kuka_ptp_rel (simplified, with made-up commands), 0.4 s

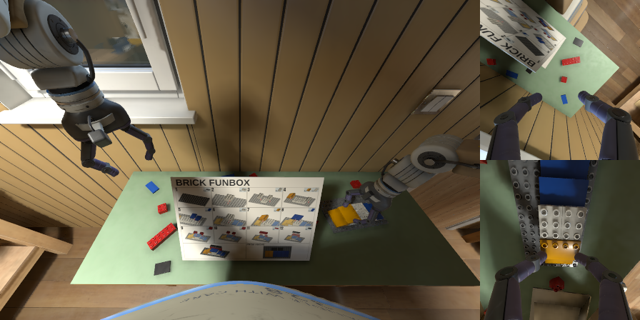R joints 95 60 -124 94 -55 9 -66, 346 -409 59, -3 16 -99, -99 -17 0, 44, tips 0 -29 146, 0 31 147. L joints 142 32 -119 115 -73 38 116, 340 251 342, 0 0 -100, -63 78 0, 58, tips 0 38 146, 0 -37 147. Torso joints 554. Base. Head 0 48. Camera 97 -1 622, 67 0 -74, 0 -100 0

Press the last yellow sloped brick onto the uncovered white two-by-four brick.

R: PTP_REL {A1 -2.75, A2 -1.24, A3 -0.15, A4 -2.15, A5 2.34, A6 -0.24, A7 -0.63}
R: GRIP(29.2)
L: PTP_REL {A1 -0.16, A2 -0.28, A3 -0.14, A4 -0.52, A5 0.00, A6 0.06, A7 -0.31}
